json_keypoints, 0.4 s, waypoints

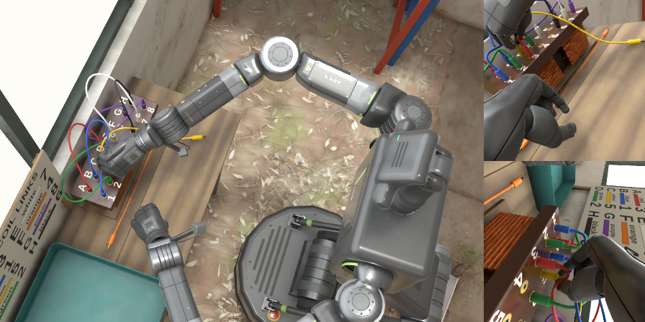R 698 52 161, 79 -2 -61, 3 100 1, 0, tips 14 40 124, 16 56 126, 6 46 64, -11 43 56, -22 42 51. L 520 127 74, -1 -25 -97, -80 59 -14, 8, tips 15 -31 124, 16 -63 125, 7 -44 75, -10 -40 66, -21 -39 59. Base. Camera 341 439 1509, 1 -35 -94, -94 -32 10
{"right": {"points": [602.5, 54.0, 234.6, 697.3, 41.6, 161.3, 698.0, 61.6, 161.6], "thumb": [14.5, 39.7, 124.4], "index": [15.9, 55.6, 126.2], "middle": [6.4, 45.6, 63.7], "ring": [-10.5, 43.0, 55.8], "little": [-22.1, 41.7, 50.8]}, "left": {"points": [521.4, 156.2, 190.4, 509.4, 134.8, 72.2, 531.6, 118.4, 76.1], "thumb": [15.1, -30.6, 124.2], "index": [15.6, -63.1, 125.2], "middle": [6.7, -43.9, 74.7], "ring": [-9.7, -40.2, 66.1], "little": [-21.1, -39.2, 59.2]}, "base": [0.0, 0.0, 0.000]}

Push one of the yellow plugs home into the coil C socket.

{"right": {"points": [603.1, 52.8, 225.9, 697.2, 39.3, 151.9, 697.9, 59.3, 152.0], "thumb": [17.9, 61.6, 115.6], "index": [21.0, 32.1, 116.0], "middle": [6.3, 45.3, 63.8], "ring": [-10.7, 43.3, 55.6], "little": [-21.7, 41.7, 50.8]}, "left": {"points": [522.0, 156.3, 190.6, 509.9, 134.9, 72.3, 532.1, 118.6, 76.3], "thumb": [15.0, -30.7, 124.3], "index": [15.5, -63.5, 125.2], "middle": [6.6, -43.8, 74.8], "ring": [-9.8, -40.2, 66.5], "little": [-20.9, -39.2, 59.3]}, "base": [0.1, -0.1, 0.000]}
